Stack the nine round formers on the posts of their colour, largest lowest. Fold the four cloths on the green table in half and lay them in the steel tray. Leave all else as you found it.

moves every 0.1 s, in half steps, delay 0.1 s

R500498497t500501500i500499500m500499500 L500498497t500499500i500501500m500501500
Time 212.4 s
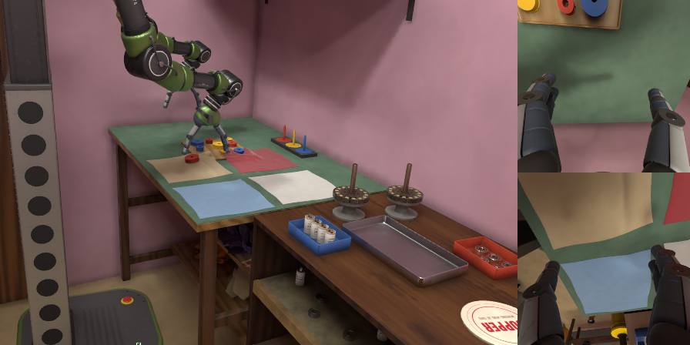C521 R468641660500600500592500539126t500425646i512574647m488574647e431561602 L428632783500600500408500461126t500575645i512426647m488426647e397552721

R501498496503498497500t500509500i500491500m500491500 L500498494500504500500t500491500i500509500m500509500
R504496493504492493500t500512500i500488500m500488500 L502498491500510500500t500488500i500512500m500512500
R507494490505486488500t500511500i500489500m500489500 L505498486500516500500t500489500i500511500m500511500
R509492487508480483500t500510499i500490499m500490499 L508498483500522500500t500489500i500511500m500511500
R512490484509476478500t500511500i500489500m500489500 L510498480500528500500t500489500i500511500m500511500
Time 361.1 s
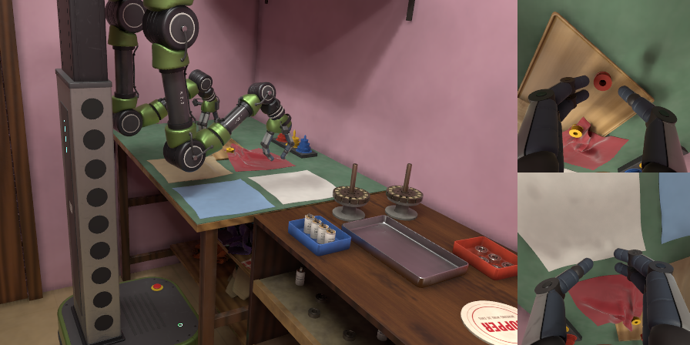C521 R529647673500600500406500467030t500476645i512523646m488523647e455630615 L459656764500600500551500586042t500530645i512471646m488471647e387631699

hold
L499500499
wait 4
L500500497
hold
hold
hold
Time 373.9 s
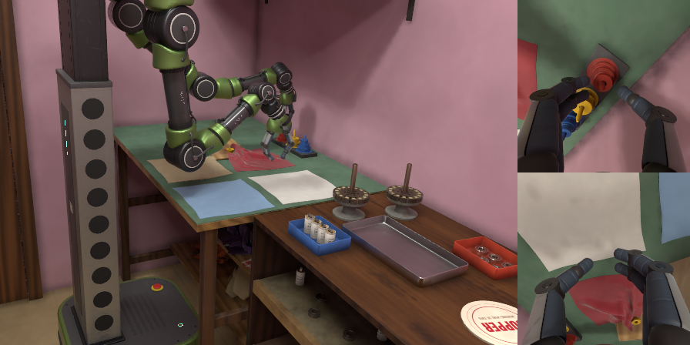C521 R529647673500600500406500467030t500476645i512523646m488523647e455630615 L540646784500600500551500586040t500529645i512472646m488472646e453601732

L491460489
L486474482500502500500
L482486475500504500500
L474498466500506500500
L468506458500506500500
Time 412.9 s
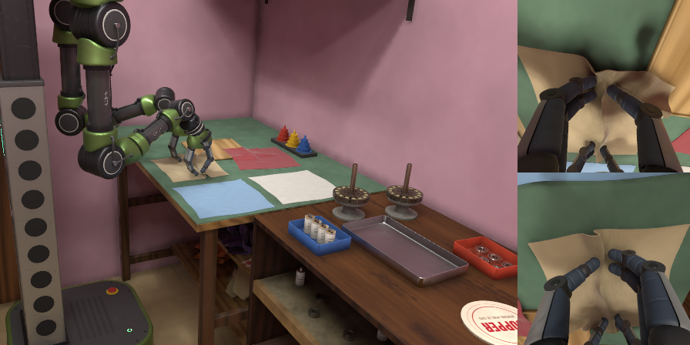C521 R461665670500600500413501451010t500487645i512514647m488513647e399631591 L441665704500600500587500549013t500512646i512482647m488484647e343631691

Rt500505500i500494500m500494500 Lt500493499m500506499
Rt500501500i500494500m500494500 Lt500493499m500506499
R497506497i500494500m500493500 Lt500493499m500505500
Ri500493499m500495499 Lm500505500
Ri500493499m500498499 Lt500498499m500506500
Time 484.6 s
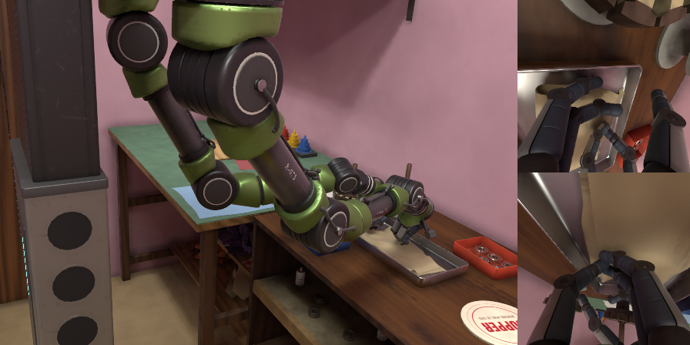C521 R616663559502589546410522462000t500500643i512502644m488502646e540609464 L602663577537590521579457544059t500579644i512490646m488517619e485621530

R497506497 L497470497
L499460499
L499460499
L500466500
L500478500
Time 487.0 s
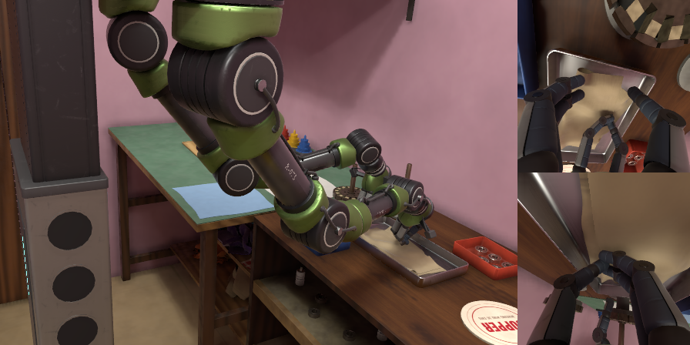C521 R616663559502589546410522462000t500499643i512502644m488502646e540609464 L595655574504600503576495565061t500542646i512465647m488465646e497613534

L497498497t500497500i500499500m500500501
L497498497t500495499i500503499m500503500
Lt500487498i500507499m500507499
Lt500497500i500499500m500499500
hold
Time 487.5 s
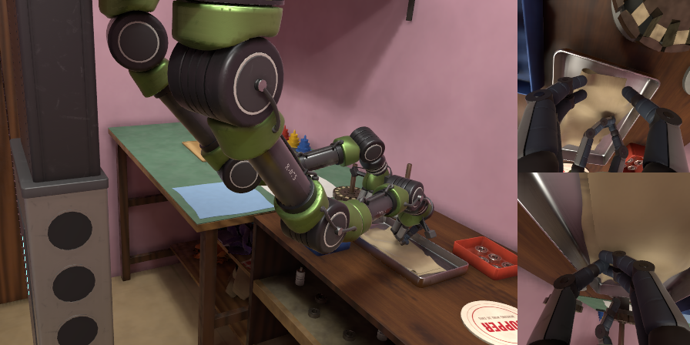C521 R616663559502589546410522462000t500499643i512502644m488502646e539609464 L595655574500600500575500566050t500535645i512468646m488468646e500611535

hold
hold
Lt500501500
Li500499500m500499500
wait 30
L500506500
L501512501
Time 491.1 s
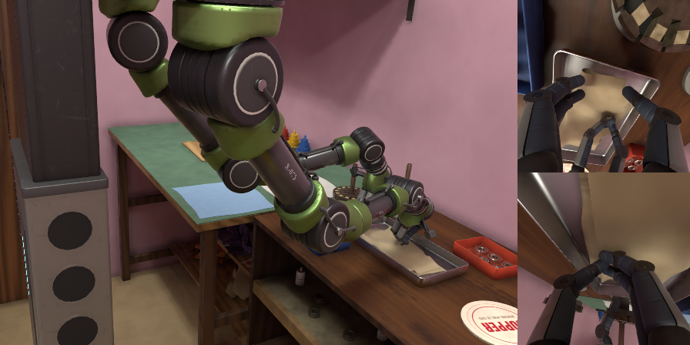C521 R616663559502589546410522462000t500499643i512502644m488502646e539609464 L594655574500600500575500566054t500536645i512465647m488465647e500611535

L503522503
L503526503499498499500
L500530503
L501528501
L500524500
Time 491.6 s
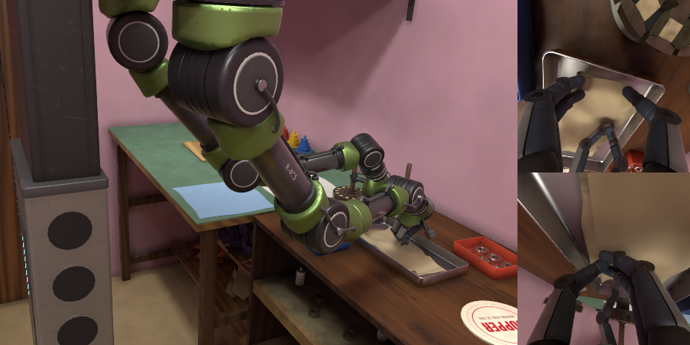C521 R616663559502589546410522462000t500500643i512502644m488502646e539609464 L595661575500600499574500567054t500536645i512465647m488465647e500610535

L500516500
L499510499
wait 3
R497506500
hold
R497504497 Li500499501
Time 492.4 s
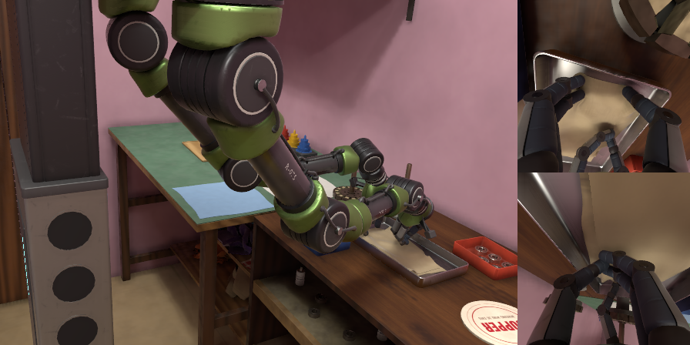C521 R616663559502589546410522462000t500500643i512502644m488502646e540609464 L595663575500600499574500567054t500536645i512466646m488465647e500610536

hold
Lm500499500
hold
hold
R499506499
Li500498500
R497504497
hold
Li500498501
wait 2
R499506499
hold
R497504497
hold
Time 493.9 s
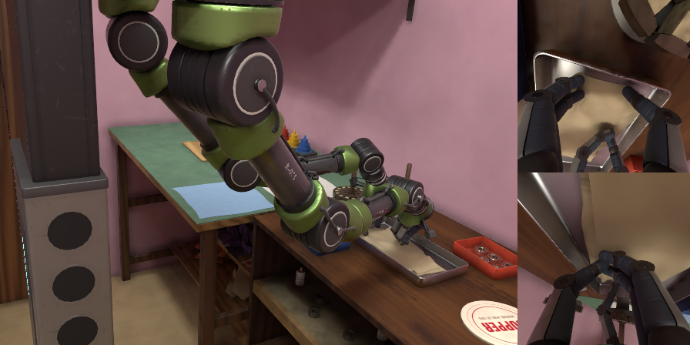C521 R616663559502589546410522462000t500500643i512502644m488502646e540609464 L595663575500600499574500567054t500536645i512465647m488465647e500610536

hold
R499506499
hold
R497504497
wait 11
Lm500501500
hold
hold
hold
R499506499
R499504499 Lm500500501
hold
Lm500499500
hold
hold
hold
hold
hold
hold
Li500499500
hold
hold
hold
hold
hold
hold
Li500499501
hold
hold
hold
hold
hold
L499504499499500501500
hold
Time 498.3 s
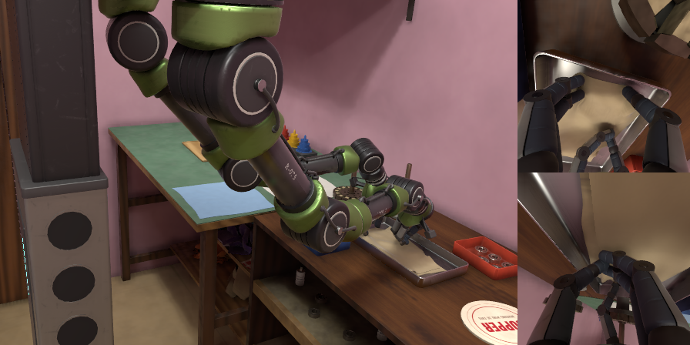C521 R616663559502589546410522462000t500500643i512502644m488502646e540609464 L595663575500600499574500567054t500536645i512465647m488465647e500610536

L499504499496502504500
L499506499496502504500
L499506499497502506500
L499504499499500504500
hold
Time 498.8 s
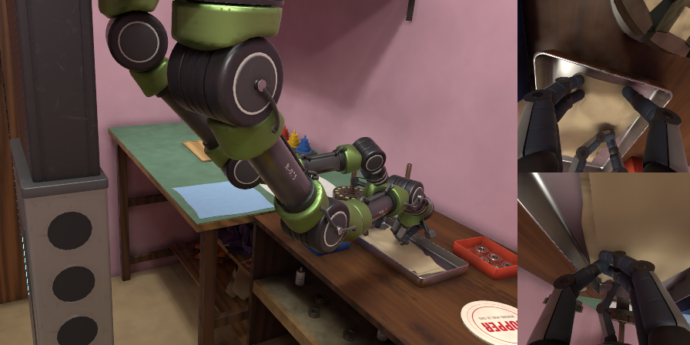C521 R616663559502589546410522462000t500500643i512502644m488502646e540609464 L596664575497600497575504566054t500535645i512465647m488465647e502608537

hold
hold
Lt500501501
Li500500499
Lt500502501
Li500501499
Lt500502500
hold
hold
hold
Li500500501
hold
hold
Lt500502501
hold
hold
hold
Lt500503500i500500499
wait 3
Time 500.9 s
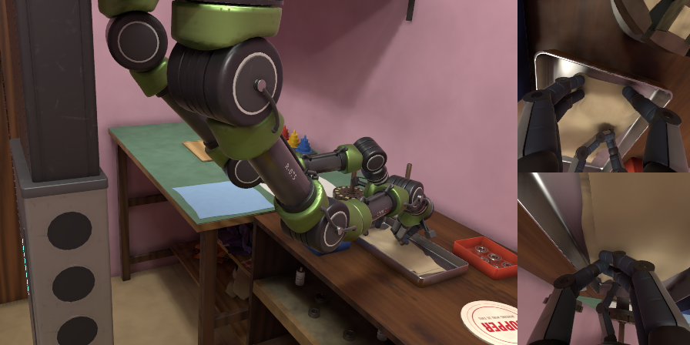C521 R616663559502589546410522462000t500500643i512502644m488502646e540609464 L596664575496600497575504566054t500536646i512465646m488465647e502608537

Li500500501
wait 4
Lt500503501
hold
hold
hold
Li500499500
Li500499499
hold
hold
L496506499t500498500i500503500m500503500
L493506496t500495500i500504501m500505500
L488506492
L484504488t500495500i500504500m500505500
L484504485t500495500i500505500m500505500
L484506485t500495500i500505500m500505500
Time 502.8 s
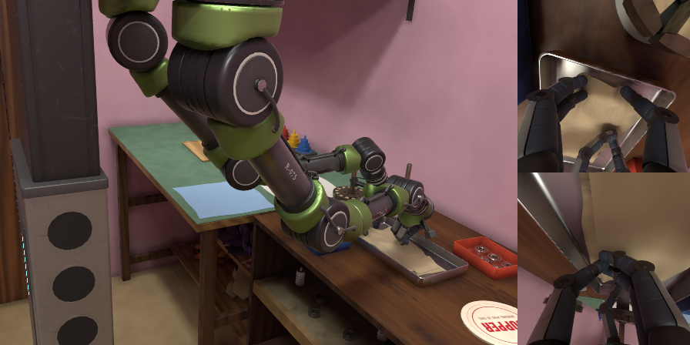C521 R616663559502589546410522462000t500500643i512502644m488502646e540609464 L595664574497600498575504566047t500533646i512469647m488469647e501609536

L487506488t500495500i500505500m500505500
L490504491t500495500i500505500m500505500
Lt500495500i500505500m500505500
Lt500495500i500505500m500505500
L496506499t500495500i500505500m500505500
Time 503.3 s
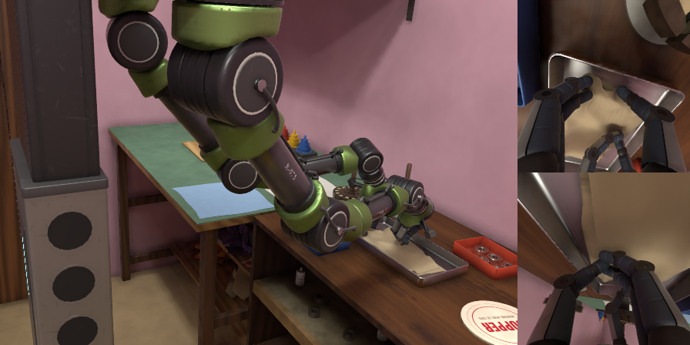C521 R616663559502589546410522462000t500500643i512502644m488502646e540609464 L593664572496600497575504566034t500527646i512476646m488477647e499611535

Lt500495500i500505500m500505500
L496504499t500495500i500505500m500505500
Lt500495500i500504500m500505500
Lt500495500i500504500m500505500
Lt500495500i500504500m500505500
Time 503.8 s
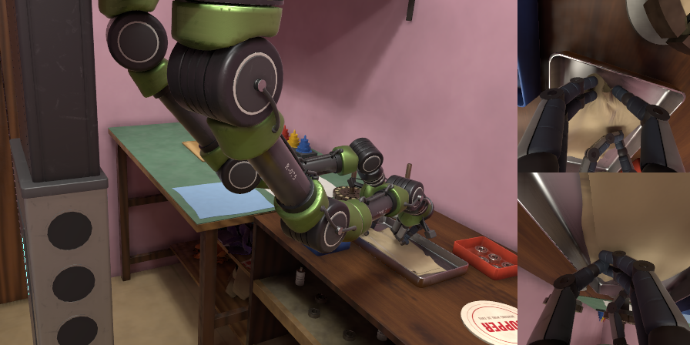C521 R616663559502589546410522462000t500500643i512502644m488502646e540609464 L593664572496600497575505566021t500521645i512483646m488484647e499611535

Lt500495500i500504500m500505500
Lt500495500i500504500m500505500
Lt500495500i500504500m500505500
Lt500495500i500504501m500505500
Lt500495500i500504501m500506500
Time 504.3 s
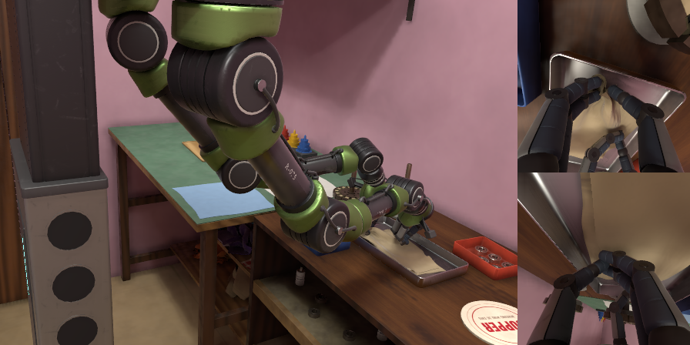C521 R616663559502589546410522462000t500500643i512502644m488502646e540609464 L592664572496600497575505566009t500515646i512489646m488489647e499611535

Lt500494499i500505500
Lt500493499i500506500m500502499
Lt500498499i500506500
Li500506499
Lt500492497i500505498m500507498
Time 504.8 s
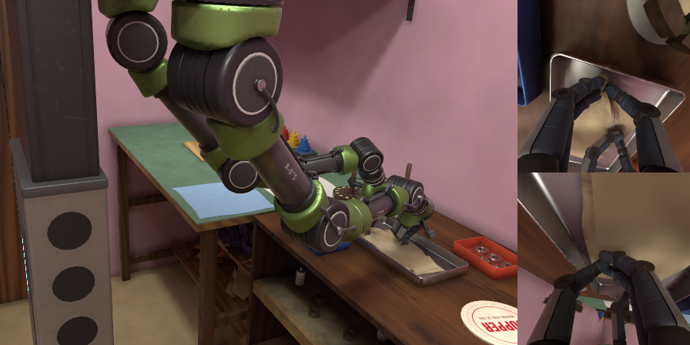C521 R616663559502589546410522462000t500500643i512502644m488502646e540609464 L592663572496600497575505566004t500513647i512493647m488490647e499611535

Lt500484493i500510495m500513495
Lt500477488i500515492m500518492
Lt500476487i500516491m500518491
Lt500477488i500516492
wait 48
L499498499
L499496499
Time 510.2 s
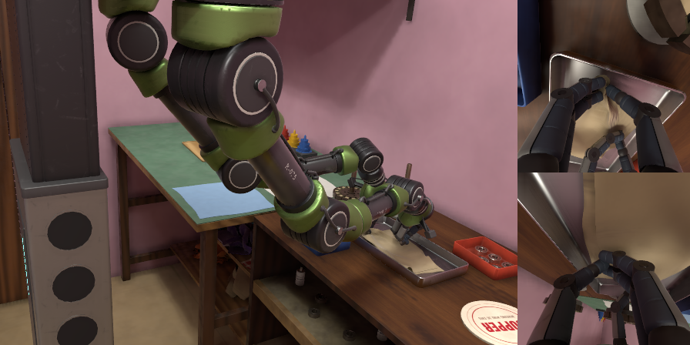C521 R616663559502589546410522462000t500500643i512502644m488502646e540609464 L592664572496600497575505566000t500511646i512494646m488494646e499611535

L499494499
L500488497500500497500
L503480497501500496500
L503476497
L504476498503500497500
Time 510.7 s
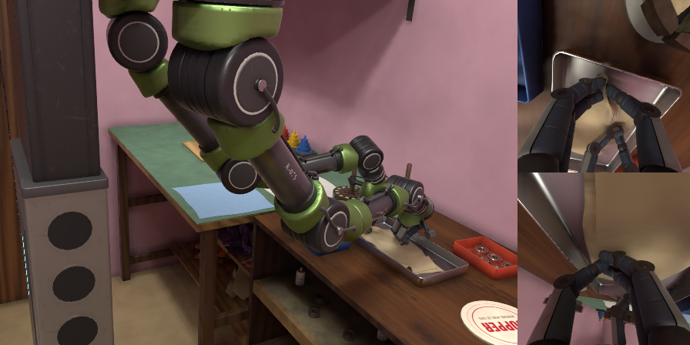C521 R616663559502589546410522462000t500500643i512502644m488502646e540609464 L593662572497600497575504566000t500511646i512494646m488494646e499611535

R497506497 L507476498
L507476498503500497500
R497504497 L507476498
L507478498503500497500
L507480498
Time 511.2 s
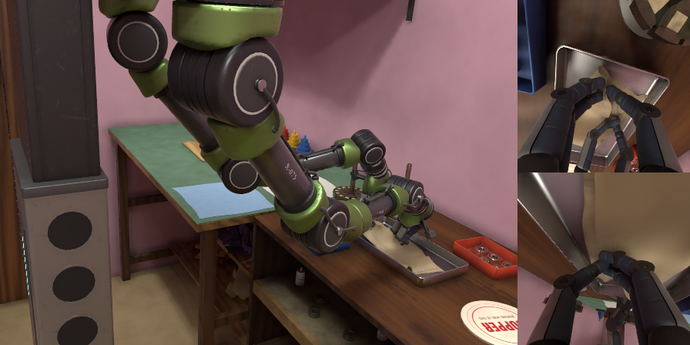C521 R616663559502589546410522462000t500500643i512502644m488502646e540609464 L594657572499600499575502566000t500511646i512494646m488494646e500611534

L504484498
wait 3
L500498500
hold
R497506497
hold
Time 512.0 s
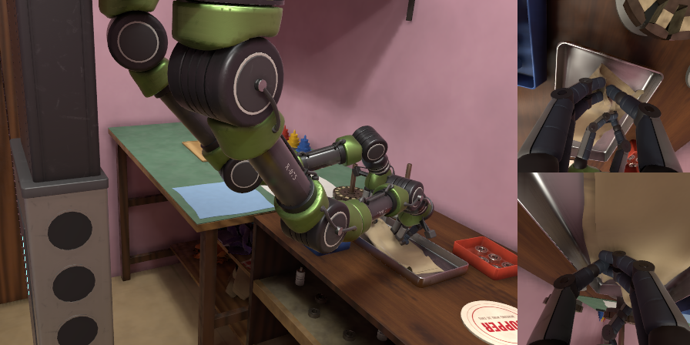C521 R616663559502589546410522462000t500500643i512502644m488502646e540609464 L596654572500600500575501566000t500511646i512494646m488494646e501610534

R497504497
hold
hold
R497506497
hold
R497504497
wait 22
R497498495496500499500t500514492i500491496m500488494 L497496497
R497488492494500497500t500501497i500501499m500499497 L494496495
R495474488491500495500t500486501i500513501m500512500 L488496492
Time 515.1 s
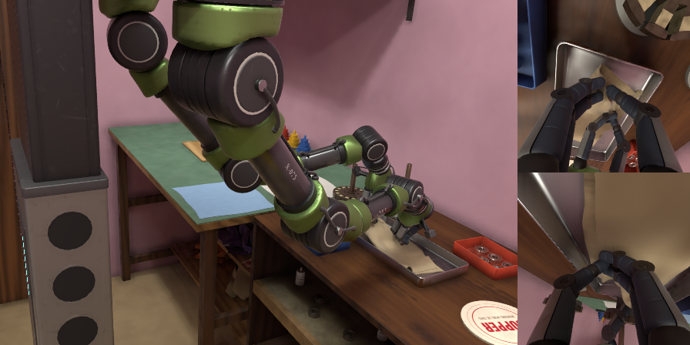C521 R616663559502589545410521461000t500499643i512502645m488502646e539609464 L596654572500600500575501566000t500511646i512494646m488494646e501610534

R495460482488500492500t500480503i500517502m500517501 L484496491
R493450475487500491500t500482503m500516502 L481496488
R493448469485500489500 L479498487
R491450465482500490500 L481498485
R489456461482500490500i500502500 L481498485
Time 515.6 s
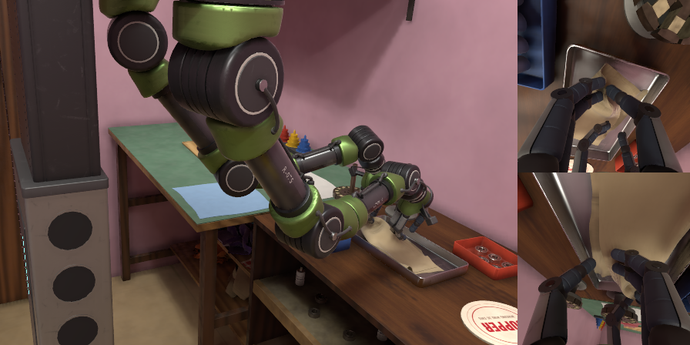C521 R615655554508593537412523459023t500480645i512519647m488520647e537611463 L592654570500600500575500566000t500511646i512494646m488494646e498612533

R491458459482500490500t500499500 L481498485
R491460457484498491500 L479498487
R491458457484498491500 L479498487
R491458457482500490500 L479500487
R491458457482500490500 L481498488501498499500
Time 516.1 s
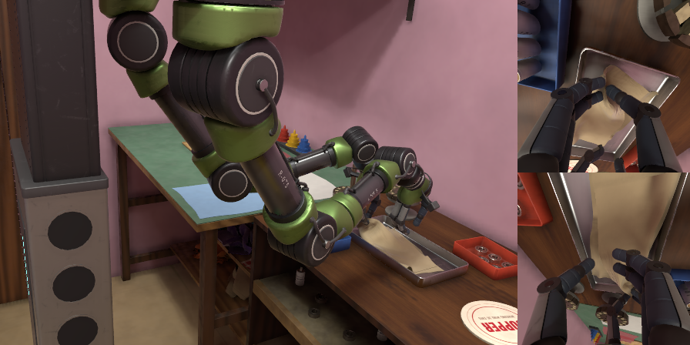C521 R613646545514596525414525456025t500478645i512520646m488520647e534614460 L588654567500600500575500566000t500511646i512494646m488494646e494615532

R491462457482500490500 L481498488
R491464462487500491500 L482498490
R491468468488500492500 L484498491
R494476476491500495500 L488500492
R496484483493500496500 L491500495
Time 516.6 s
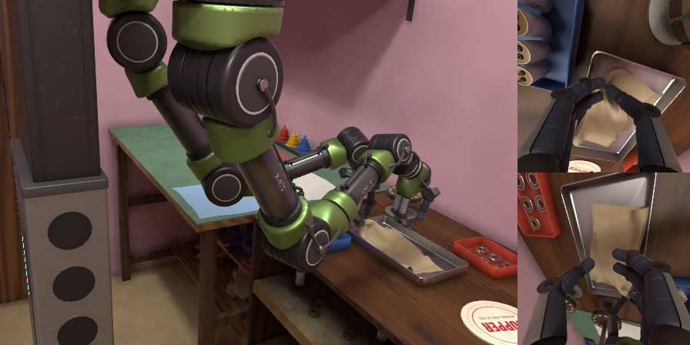C521 R612638537521597515415526453025t500478645i512520646m488520647e531616459 L585654565500600500574500567000t500511646i512494646m488494646e491618530

R498492490 L496498496
hold
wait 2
L493498496
L487496491
L479496487
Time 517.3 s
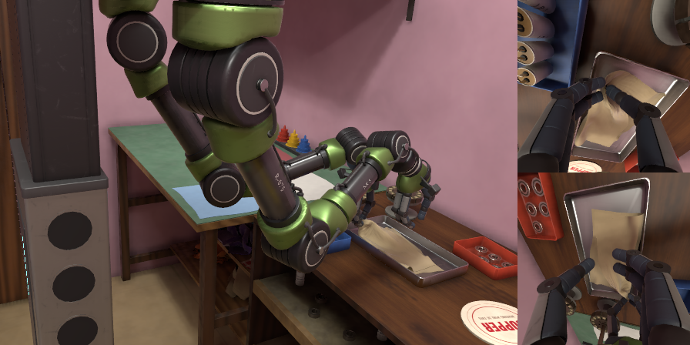C521 R612637535522597512416526453025t500478645i512520646m488520647e531617458 L584654564500600500574500567000t500511646i512494646m488494646e490618530

L476494484
L482492487
L493490493
R499498499 L509490502
L519492509
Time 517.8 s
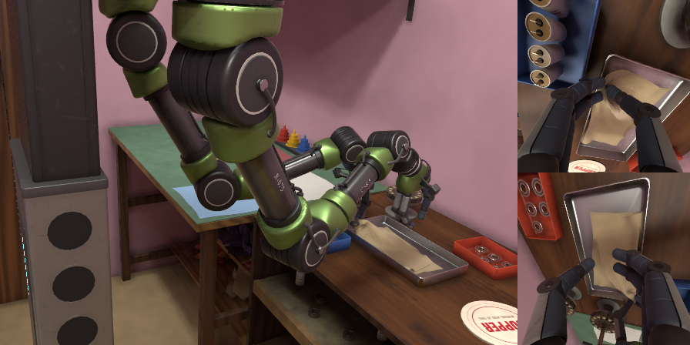C521 R612637535522597512416526453025t500478645i512520646m488520647e531617458 L581653562500600500574500567000t500511646i512494646m488494646e487620528

L523492513
L523492513
L523492513
L525494514
L524498516
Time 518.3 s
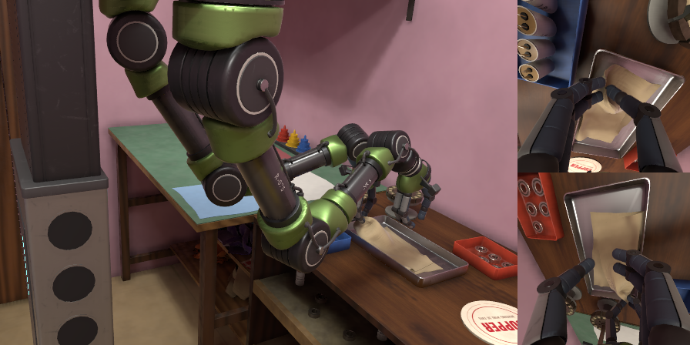C521 R612637535522597512416526453025t500478645i512520646m488520647e531617458 L586651565500600500574500567000t500511646i512494646m488494646e492617530

L524500516
L522504514
L523506513
L522508514
L522508514
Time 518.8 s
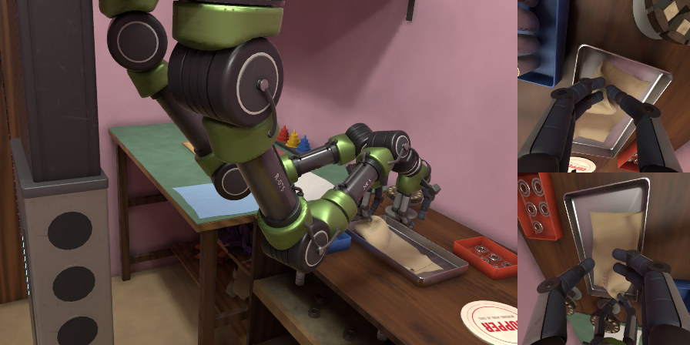C521 R612637535522597512416526453025t500478645i512520646m488520647e531617458 L591652568500600500574500567000t500511646i512494646m488494646e496614532

L522508514
L521510513500502500500
L522510514
L521510513
L521512513
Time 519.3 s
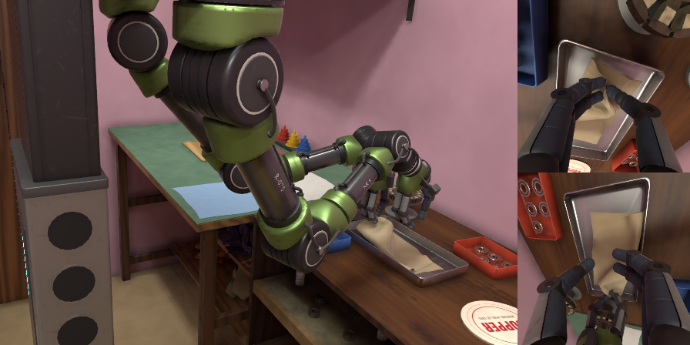C521 R612637535522597512416526453025t500478645i512520646m488520647e531617458 L596654571500600500575500566000t500511646i512494646m488494646e501610534

L519514512
L516518512
L513518509
L507518507
L504514504
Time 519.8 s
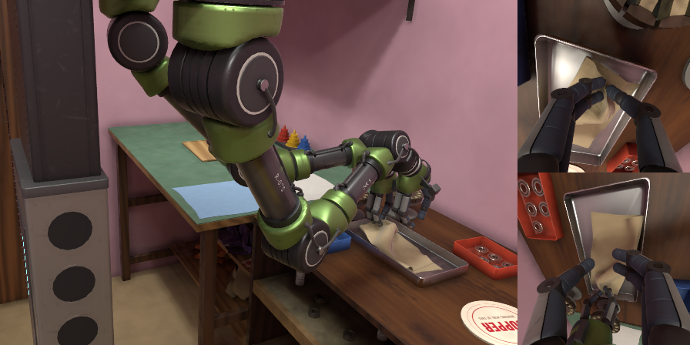C521 R612637535522597512416526453025t500478645i512520646m488520647e531617458 L600657574500600500575500566000t500511646i512494646m488494646e505606536

hold
hold
hold
hold
L497498503
L499496507
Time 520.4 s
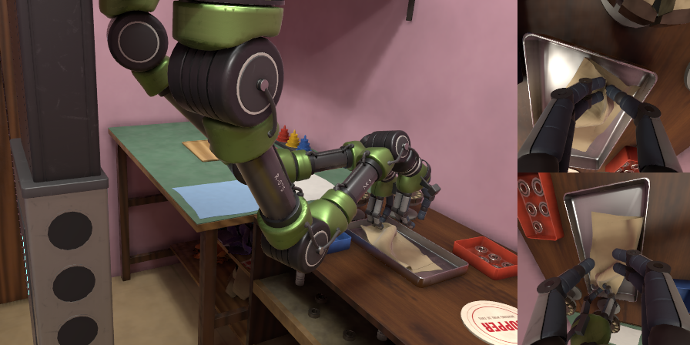C521 R612637535522597512416526453025t500478645i512520646m488520647e531617458 L601660575500600500575500566000t500511646i512494646m488494646e505606536

L496496513
L498494514
L496496513
L498496509
hold
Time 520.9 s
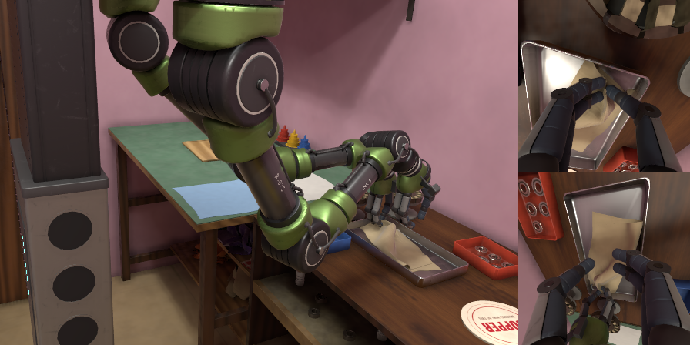C521 R612637535522597512416526453025t500478645i512520646m488520647e531617458 L601659577500600500575500566000t500511646i512494646m488494646e506605538

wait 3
Lt500478489m500515493
Lt500489493i500506496m500505496
Lt500509499i500486500m500485500
Lt500524500i500473501m500473501
Lt500528501i500470501m500472501
Lt500520501i500480501
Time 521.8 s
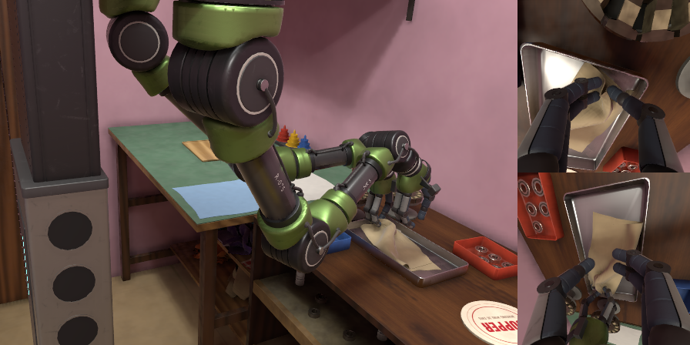C521 R612637535522597512416526453025t500478645i512520646m488520647e531617458 L601659578500600500575500566008t500513644i512489645m488488645e506605538

Lt500508500
Li500498500m500497500
hold
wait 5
L497496500
L496490499503500497500
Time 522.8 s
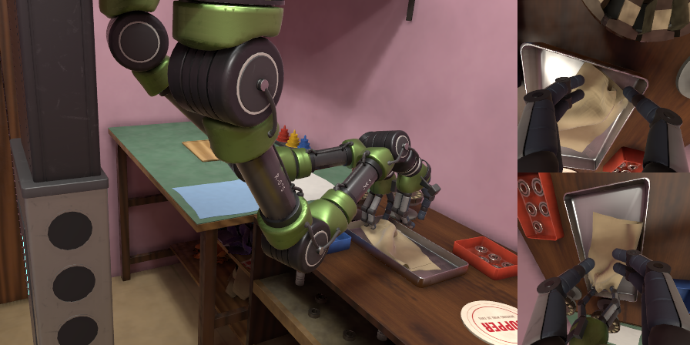C521 R612637535522597512416526453025t500478645i512520646m488520647e531617458 L601659578500600500575500566056t500537645i512465647m488464647e506605538

L496482496504500496500
L495472493505502491500
L495464490507504490500
L492458485508506488500
L490456481509506487500
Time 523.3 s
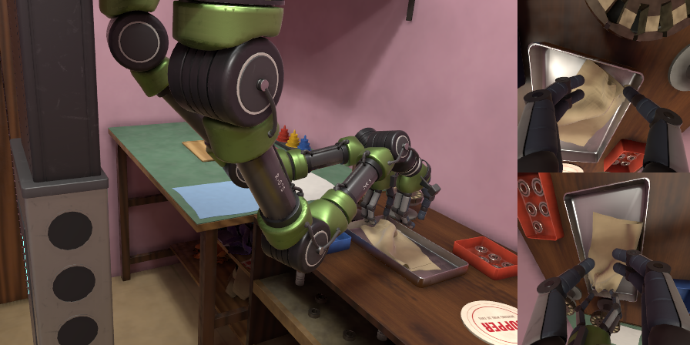C521 R612637535522597512416526453025t500478645i512520646m488520647e531617458 L600655577505600503576494565056t500537645i512465647m488464647e503608537

L490456478508506485500
L490458478508504485500
L490464478508504488500
L492468479507504490500
L493476483504504493500
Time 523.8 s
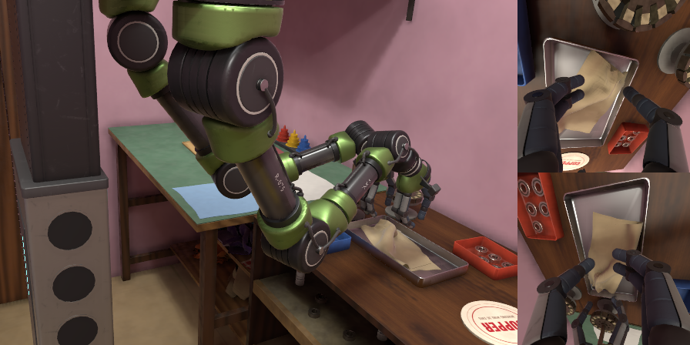C521 R612637535522597512416526453025t500478645i512520646m488520647e531617458 L599646573515598509577482562056t500537645i512465647m488464647e497614533

L497482489503502494500
hold
hold
L499498499
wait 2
R499506499499502501500
R499514501497506506500
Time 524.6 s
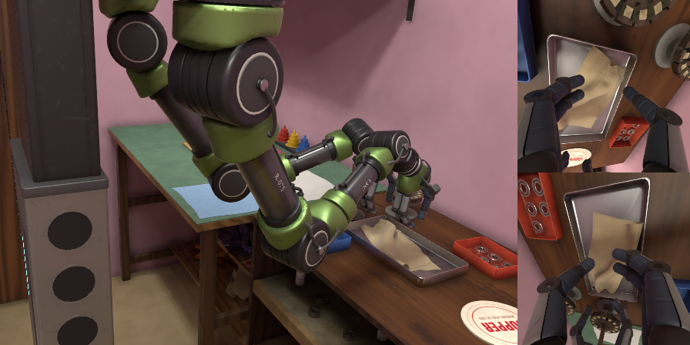C521 R612637535522597512416526453025t500478645i512520646m488520647e531617458 L599643571519598510577479560056t500537645i512465647m488464647e494615531

R500528503495510512500
R499538504494516516500
R500548506492520517500
R500550506492522517500
R500554506493522520500
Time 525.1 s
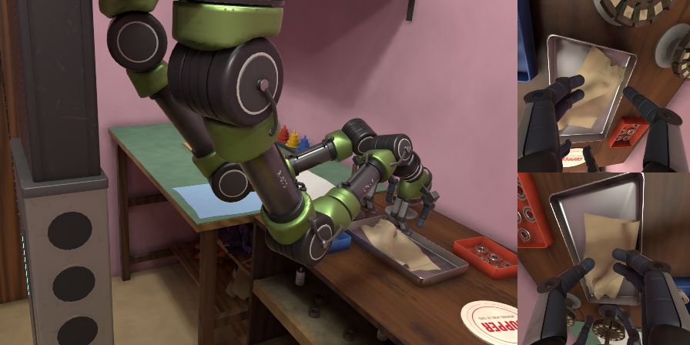C521 R612643536515599507410517459025t500478645i512520646m488520647e533614461 L599643571518598510577479560056t500537645i512465647m488464647e494615531

R500552506493520520500
R502554504492518517500
R500552503494516513500
R499548501498510509500
R497540500
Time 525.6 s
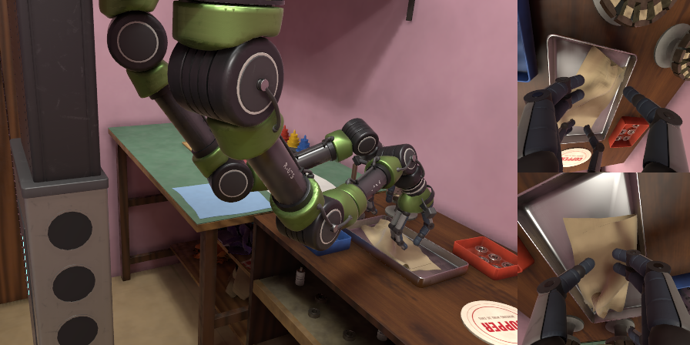C521 R612655537502600500404502472025t500478645i512520646m488520647e538609467 L599643571518598510577479560056t500537645i512465647m488464647e494615531

R499528499
R499518499500500500500
R499510499
hold
hold
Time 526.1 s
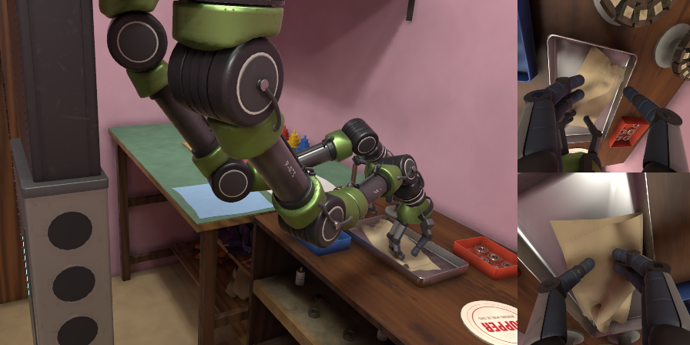C521 R612662538500600500403500474025t500478645i512520646m488520647e538608467 L599643571518598510577479560056t500537645i512465647m488464647e494615531

hold
R500504497
R501510499
R508510497501496499500
R514504496501492499500
R518500495501490499500
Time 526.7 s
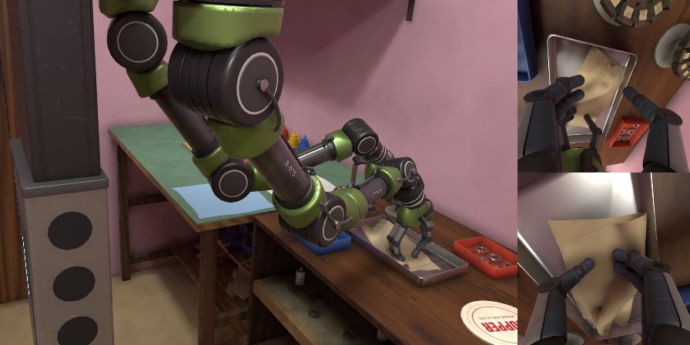C521 R612664538500600500403500474025t500478645i512520646m488521647e538608467 L599643571519598510577479560056t500537645i512465647m488464647e494615531

R521500495500488500500
R521500495500488500500
R521500495500488500500
R521500495500488500500
R521500495500488500500
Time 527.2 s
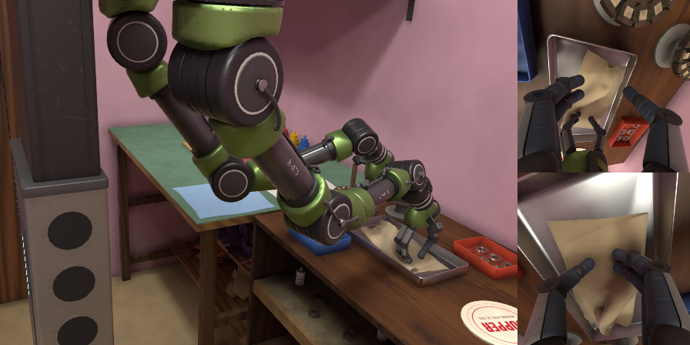C521 R617664537500600500406500466025t500478645i512520646m488520647e541606467 L599643571519598510577479560056t500537645i512465647m488464647e494615531

R521500495501488499500
R521500495501488499500
R522500493501488499500
R521500495500490500500
R519498493500490500500i500501501
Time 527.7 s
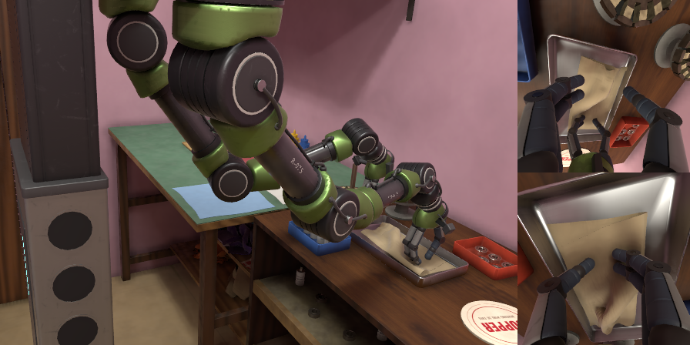C521 R622664536500600500410500457025t500478645i512520646m488520647e544604467 L599643571519598510577479560056t500537645i512465647m488464647e494615531

R517494496500490500500
R510488495
R503480497
R496476496i500499500
R490476493
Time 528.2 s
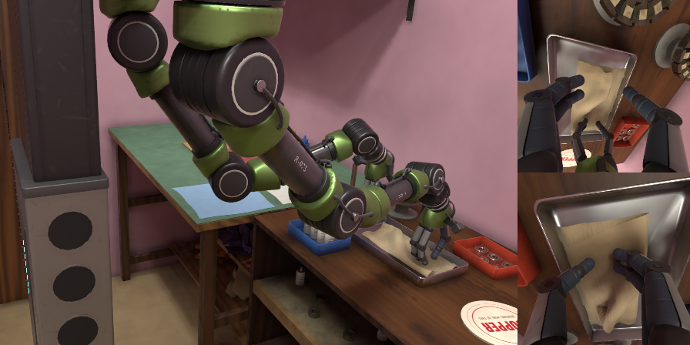C521 R625662535500600500412500452026t500478645i512521647m488521647e547603467 L599643571518598510577479560056t500537645i512465647m488464647e494615531

R488478492i500499499
R487480491
R488480492
R487480491
R488480492
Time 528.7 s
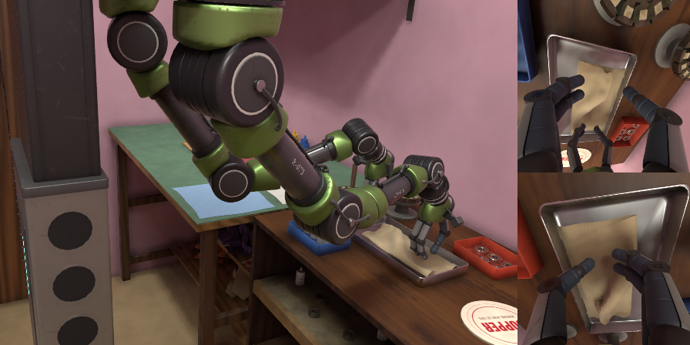C521 R623658534500600500412500452025t500478645i512520646m488521647e545605465 L599643571518598510577479560056t500537645i512465647m488464647e494615531

R487480491
R488480492
R488480492
R488482492
R490486493
